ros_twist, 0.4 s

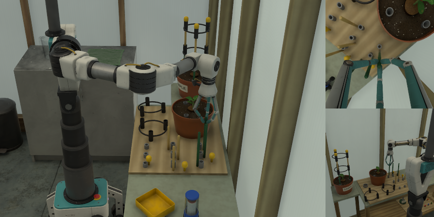R 644 -227 990, 0 0 -100, 99 16 0, 6, tips 0 -10 197, 7 4 198, -8 5 197. Base. Camera 255 -1845 2074, 10 85 -52, 99 -11 0

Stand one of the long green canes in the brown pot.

twist: {linear: {x: -0.030, y: 0.023, z: 0.163}, angular: {x: 0.00, y: 0.00, z: 0.15}}
gripper: {position: 0.006}
thumb: {thumb_x: 0.000, thumb_y: 0.000, thumb_z: 0.000}
index: {index_x: 0.000, index_y: 0.000, index_z: 0.000}
middle: {middle_x: 0.000, middle_y: 0.000, middle_z: 0.000}
cmd_vel: {linear: {x: 0.000, y: 0.000}, angular: {z: 0.000}}
